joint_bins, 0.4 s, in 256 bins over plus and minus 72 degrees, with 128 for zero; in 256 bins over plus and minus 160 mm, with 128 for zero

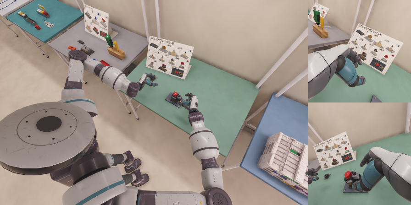R joints 86 35 -91 99 60 -19 78, 697 137 992, -20 77 -60, 97 26 0, 45, tips 21 13 154, 22 103 155, 8 54 93. L joints 74 79 -89 134 3 -81 168, 594 400 1002, 74 -19 -64, -25 -97 0, 46, tips 21 -25 153, 34 -91 155, 9 -91 155. Torso joints 527. Base. Camera 298 -295 1996, 17 46 -87, 87 -49 -9

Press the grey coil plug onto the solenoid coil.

110 141 149 151 92 103 157 98 128 128 128 128 128 128 128 128 128 128 128 128 128 128 128 128 99 128 128 128 128 128 128 128 128 128 129 128 128 128
